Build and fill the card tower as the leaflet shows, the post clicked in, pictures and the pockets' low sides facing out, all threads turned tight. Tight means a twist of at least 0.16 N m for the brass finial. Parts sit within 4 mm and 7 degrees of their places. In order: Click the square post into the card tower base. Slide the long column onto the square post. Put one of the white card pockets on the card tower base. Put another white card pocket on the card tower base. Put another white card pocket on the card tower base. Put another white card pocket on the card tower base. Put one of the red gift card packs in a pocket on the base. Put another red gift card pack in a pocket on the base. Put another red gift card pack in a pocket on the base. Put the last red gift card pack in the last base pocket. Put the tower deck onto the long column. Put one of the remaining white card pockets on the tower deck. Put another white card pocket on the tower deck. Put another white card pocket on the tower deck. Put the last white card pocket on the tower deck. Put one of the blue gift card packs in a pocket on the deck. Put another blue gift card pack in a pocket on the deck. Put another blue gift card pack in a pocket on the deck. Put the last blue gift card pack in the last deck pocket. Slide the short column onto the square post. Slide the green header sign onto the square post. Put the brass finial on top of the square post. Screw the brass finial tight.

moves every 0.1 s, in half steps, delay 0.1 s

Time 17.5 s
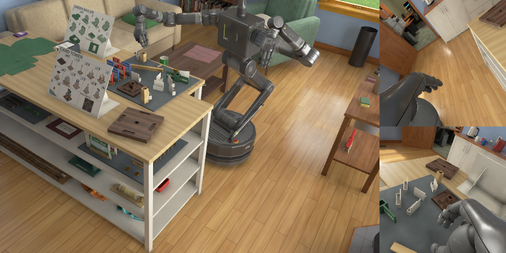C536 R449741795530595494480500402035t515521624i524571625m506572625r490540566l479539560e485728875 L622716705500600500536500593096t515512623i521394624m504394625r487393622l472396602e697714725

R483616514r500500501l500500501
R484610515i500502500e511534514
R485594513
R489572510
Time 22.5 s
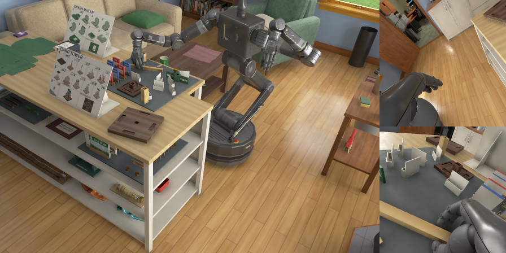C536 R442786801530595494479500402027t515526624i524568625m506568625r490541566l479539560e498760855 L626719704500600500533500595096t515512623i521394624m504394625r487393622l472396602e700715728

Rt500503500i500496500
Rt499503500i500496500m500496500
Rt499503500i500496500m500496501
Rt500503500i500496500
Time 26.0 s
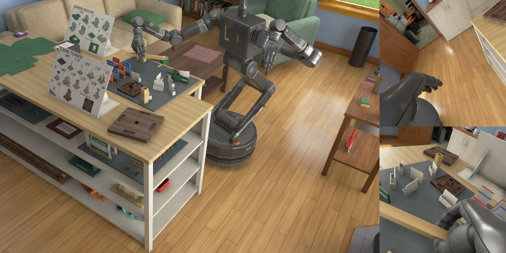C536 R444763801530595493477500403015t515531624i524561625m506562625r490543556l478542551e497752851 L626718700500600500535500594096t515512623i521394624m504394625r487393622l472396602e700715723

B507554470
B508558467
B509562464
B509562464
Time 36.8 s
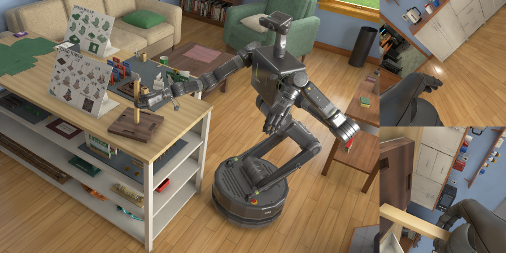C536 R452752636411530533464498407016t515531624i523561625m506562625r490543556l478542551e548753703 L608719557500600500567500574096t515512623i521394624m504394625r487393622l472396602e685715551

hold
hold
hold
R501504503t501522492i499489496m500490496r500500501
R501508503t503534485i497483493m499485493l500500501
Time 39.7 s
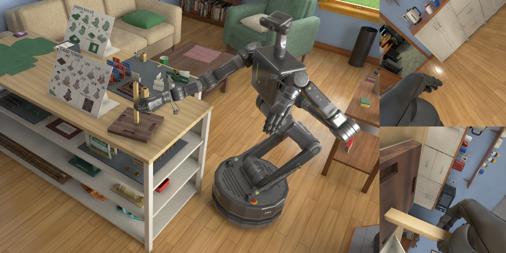C536 R452757636410529533465496407013t507532623i521560625m506561625r490543556l478542551e548754705 L609719558500600500567500574096t515512623i521394624m504394625r487393622l472396602e685715551

R499496502t500499500i500501500m499500500
R499494502i500501500m499501500
R502490501t500499500i500502500m500502500
R501492503t499499500i500502500m500503500
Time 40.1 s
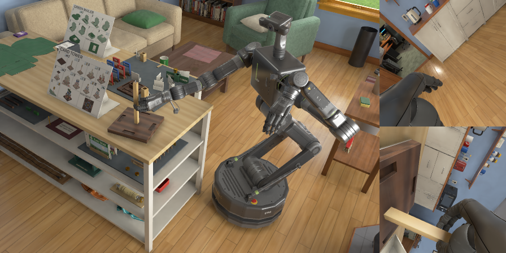C536 R452756636411530533464498407017t508529624i522561625m506561625r490543556l478542551e547753705 L608719557500600500567500574096t515512623i521394624m504394625r487393622l472396602e685715551

Rt501495500i500506500m500506500r500499502l500499501
R499502502t504493500i501507500m500507500r500497503
Rt506495500r500498506l501498505
Rt505498500i501503500l501499503
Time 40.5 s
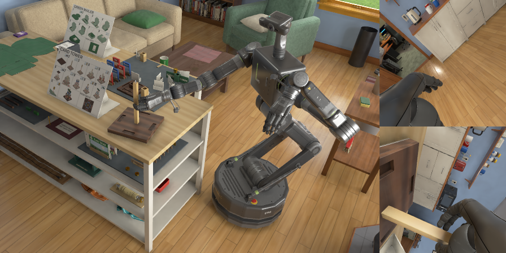C536 R452755636411530533464498407028t509524624i522567625m506568625r490541558l478541552e547753705 L608719557500600500567500574096t515512623i521394624m504394625r487393622l472396602e685715551

Rt503501500r500500503l501498504
R502502501i501501500r500500502l501499503
R518502495r500500502
R535502490r500500502l500500502
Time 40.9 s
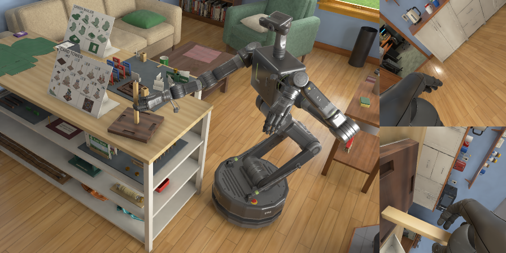C536 R452755636411530533464498407032t514523624i523570625m506570625r490540563l479538557e547753705 L608719557500600500567500574096t515512623i521394624m504394625r487393622l472396602e685715551

R558502494497504497500r500500502
R568502505495510491500t501496500i500504500m501504500r500500502l500500501
R554502531492520483500t501492500i500508500m501508500l500501501
R527502556490526478500
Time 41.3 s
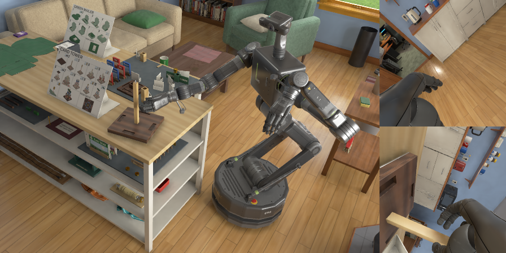C536 R461755635412533535462497408033t514523624i524571625m506571625r490540565l479538559e550757706 L608719557500600500567500574096t515512623i521394624m504394625r487393622l472396602e685715551

R501500575488530474500
R489500581485530475500i500501500
R485500575484530477500
R484502568484530477500
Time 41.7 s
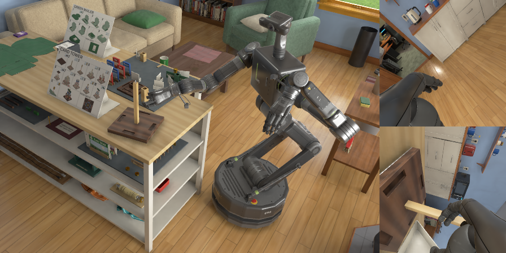C536 R465755648426549547445497416047t515516624i524578625m507578625r490540566l478539559e550759707 L608719557500600500567500574096t515512623i521394624m504394625r487393622l472396602e685715551

R486500560484530477500
R487500551481530478500
R488500545481530480500
R490500542480530482500
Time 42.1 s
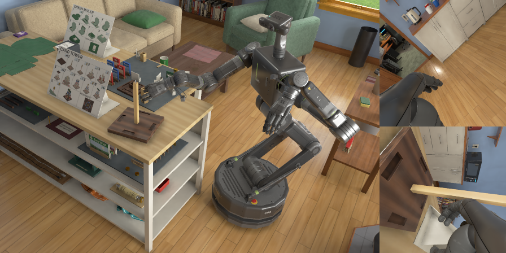C536 R462756660446565553429498429047t515516624i524578625m507578625r490540566l478539559e549756707 L608719557500600500567500574096t515512623i521394624m504394625r487393622l472396602e685715551

R490500537479528484500
R490500535478528486500
R490498531478530486500
R491500529475530486500
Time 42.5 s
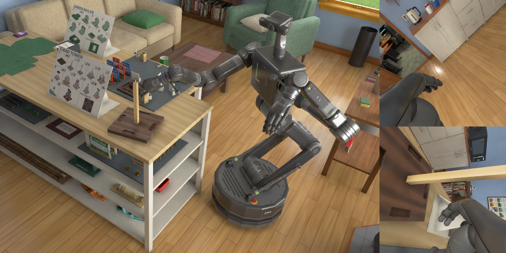C536 R461756668464578551416498445047t515516624i524578625m507578625r490540566l478539559e547752706 L608719557500600500567500574096t515512623i521394624m504394625r487393622l472396602e685715551

R492500527475530488500
R494500528475530488500
R494500528474530490500
R493500525473528492500
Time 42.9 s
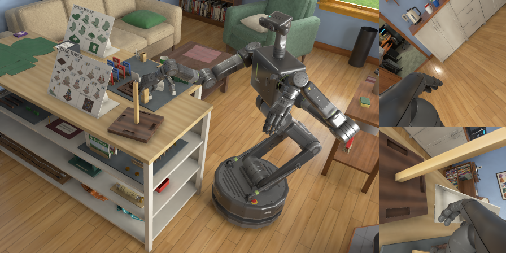C536 R460756673482589543407498464047t515516624i524578625m507578625r490540566l478539559e545748704 L608719557500600500567500574096t515512623i521394624m504394625r487393622l472396602e685715551

R495502526475528493500
R495500526474530495500
R494500528473530496500
R494502528472530498500
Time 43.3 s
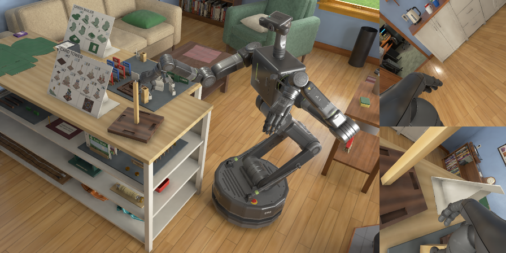C536 R460756676493595530402499481047t515516624i524578625m507578625r490540566l478539559e544746705 L608719557500600500567500574096t515512623i521394624m504394625r487393622l472396602e685715551

R496502529472530498500
R496502529472530498500
R496502529473530501500
R498504528472528503500e503516517
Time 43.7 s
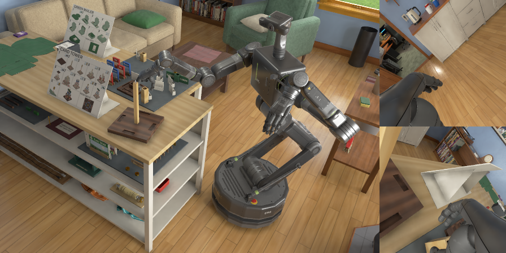C536 R458756681500600509400499505047t515516624i524578625m507578625r490540566l478539559e544747706 L608719557500600500567500574096t515512623i521394624m504394625r487393622l472396602e685715551

R498504528473528505500e500520529
R498502528472530507500e497518540
R498504528472530507500e497520545
R499502526472530507500e500520548
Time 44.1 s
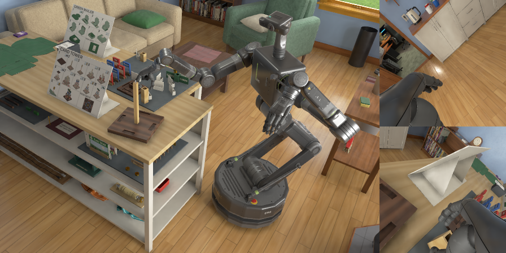C536 R458756686496600491403499525047t515516624i524578625m507578625r490540566l478539559e544751711 L608719557500600500567500574096t515512623i521394624m504394625r487393622l472396602e685715551

R499504526473530510500e502522549
R499504526475530511500e503522550
R501506527474528512500e506522549
R501506527474530512500e509522548
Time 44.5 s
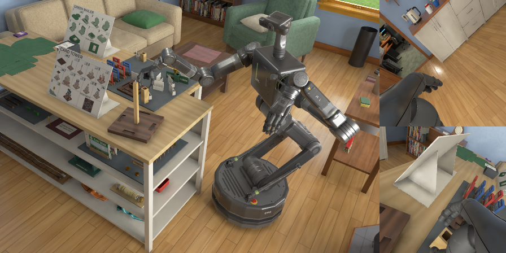C536 R457756690486596475410499545047t515516624i524578625m507578625r490540566l478539559e544755721 L608719557500600500567500574096t515512623i521394624m504394625r487393622l472396602e685715551

R501508527475530515500e515526535
R500508524477530516500e520530518
R501512522480526515500
R500514520483524514500
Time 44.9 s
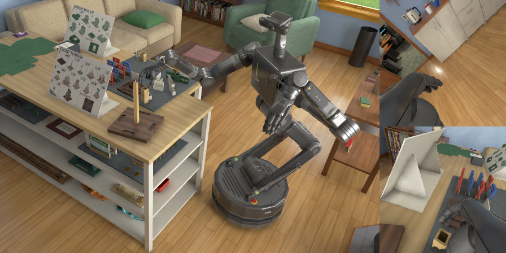C536 R457757695471589464421500562047t515516624i524578625m507578625r490540566l478539559e547761728 L608719558500600500567500574096t515512623i521394624m504394625r487393622l472396602e685715551

R500520515488518512500
R500522509492512507500
R500516504
hold
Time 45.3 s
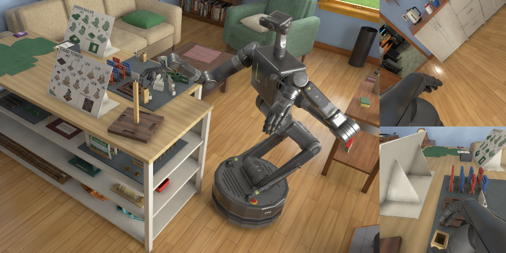C536 R456760697459582460430500572047t515516624i524578625m507578625r490540566l478539559e552766729 L608719558500600500567500574096t515512623i521394624m504394625r487393622l472396602e685715551

R500502500
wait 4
R500504500
hold
hold
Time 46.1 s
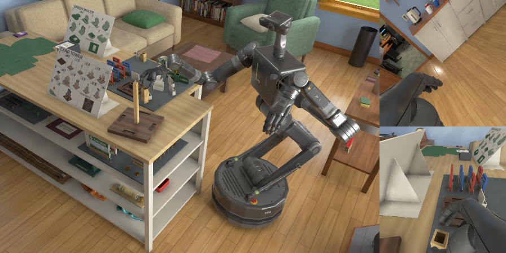C536 R456761697459582460431500572047t515516624i524578625m507578625r490540566l478539559e552766729 L608719557500600500567500574096t515512623i521394624m504394625r487393622l472396602e685715551

R500502500
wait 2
R501510503
R501522503
R501532503
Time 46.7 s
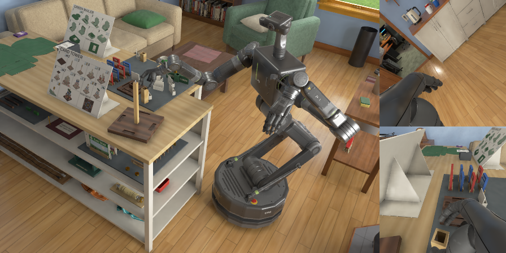C536 R456762697459582460430500572047t515516624i524578625m507578625r490540566l478539559e552767728 L608719557500600500567500574096t515512623i521394624m504394625r487393622l472396602e685715551

R499538502
R499534502
R499526502
R500514500
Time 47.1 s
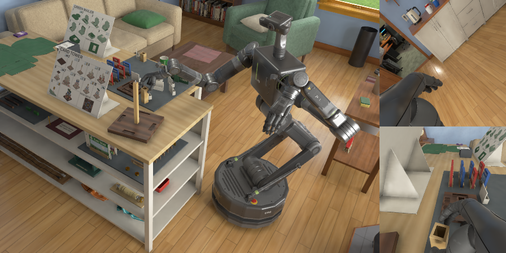C536 R456768697459582460430500572047t515516624i524578625m507578625r490540566l478539559e554769729 L608719557500600500567500574096t515512623i521394624m504394625r487393622l472396602e685715551

R500508500
hold
Rt500503500i500497500m500498500
Rt500505500i500495500m500496500
Rm500496500
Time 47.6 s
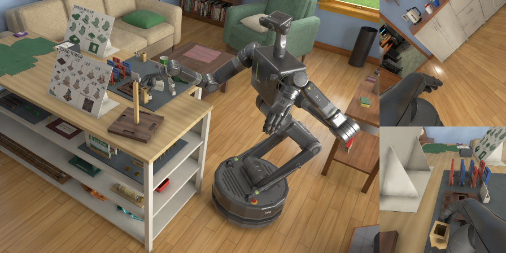C536 R456769697459582460431500572046t515516624i524577625m507578625r490540566l478539559e555770729 L608719557500600500567500574096t515512623i521394624m504394625r487393622l472396602e685715551

Rt500504500i500496500m500496500
Ri500496500m500496500
Rt500503500i500496500m500496500
Rt500503500i500496500m500496500
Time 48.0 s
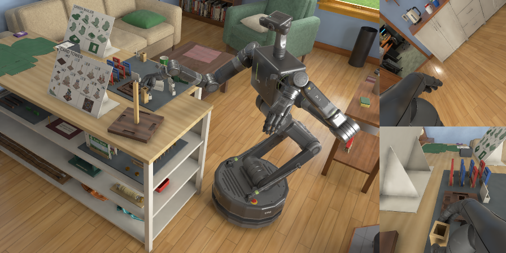C536 R456769697459582460431500572036t515521624i524572625m507572625r490540566l478539559e555770729 L608719557500600500567500574096t515512623i521394624m504394625r487393622l472396602e685715551

Ri500496500m500496500
Rt500503500i500496500m500496500
Rt500499500i500501500m500496500
Rt500502500i500499500m499500500
